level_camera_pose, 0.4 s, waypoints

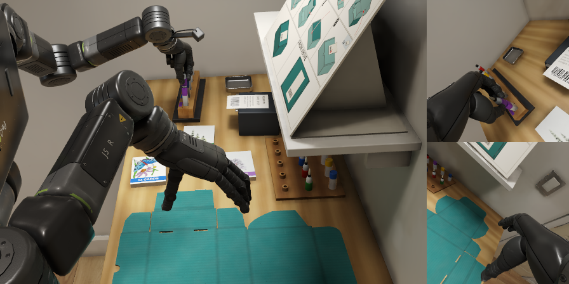R -40 545 681, 0 100 0, 100 0 9, 96, tips 15 -12 123, 21 106 124, 4 106 125, -13 107 122, -28 104 102. L -116 676 1394, 0 100 0, -31 0 -95, 10, tips 15 -35 123, 24 -59 125, 6 -60 125, -10 -40 65, -21 -39 58. Base. Camera 807, -3 54 84, 100 5 0
R490636420500600500600500509096t500500500i500500500m500500500r500500500l500500500 L471669599500600500469500405010t500500500i500500500m500500500r500500500l500500500 B500500500

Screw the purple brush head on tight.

L471669599500600500430500429000t502484494i498508497m500508497r500500496l501500496
